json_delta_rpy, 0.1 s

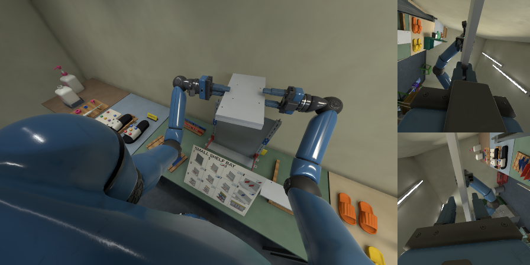R 625 16 588, -14 99 -5, -7 -6 -100, 40. L 598 167 579, 15 -99 5, 7 6 100, 12. Base. Camera 97 36 926, 54 29 -79, 48 -88 0

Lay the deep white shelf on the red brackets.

{"right": {"position": {"x": 1.2, "y": -8.4, "z": -0.1}}, "left": {"grip": 0.00}}
